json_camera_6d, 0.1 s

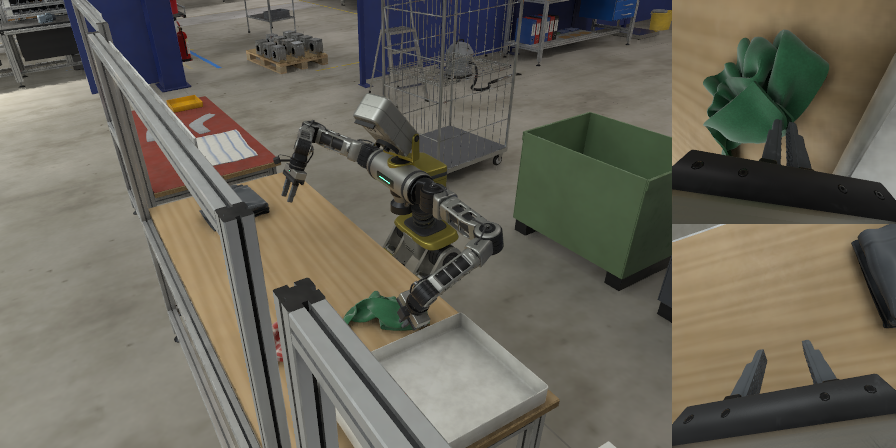R -194 -110 2101, -32 90 31, -45 -43 78, 50. L 216 311 1677, -18 54 82, 43 79 -43, 8. Base. Camera 1977, -6 -86 -51
{"right": {"position": [-0.194, -0.110, 2.101], "rotation": [-0.833, -0.109, -0.542, -0.452, -0.430, 0.781], "gripper": 0.050}, "left": {"position": [0.216, 0.311, 1.677], "rotation": [0.885, -0.277, 0.375, 0.430, 0.795, -0.428], "gripper": 0.008}, "base": [0.000, 0.000, 0.000]}

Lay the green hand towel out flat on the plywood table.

{"right": {"position": [-0.194, -0.110, 2.101], "rotation": [-0.833, -0.109, -0.542, -0.452, -0.430, 0.781], "gripper": 0.050}, "left": {"position": [0.214, 0.307, 1.679], "rotation": [0.884, -0.284, 0.371, 0.433, 0.795, -0.424], "gripper": 0.003}, "base": [0.000, 0.000, 0.000]}
